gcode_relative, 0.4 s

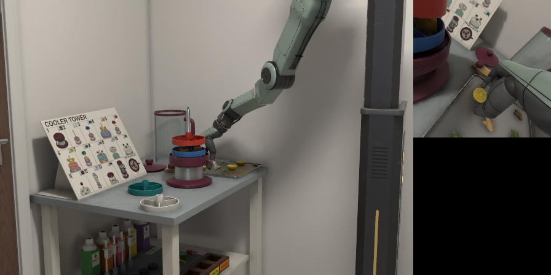R 607 -305 28, 0 10 -99, 100 0 0, 33, tips 19 21 148, 19 92 150, 8 52 89, -14 49 80. Camera -238 1842 548, 35 -92 -17, -93 -36 -1

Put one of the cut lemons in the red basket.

G91 G1 X0.0 Y0.0 Z0.0 A0.0 B0.0 C0.0 S21.7
M100 (thumb) 0.1 5.7 0.0
M100 (index) 0.6 -8.1 0.0
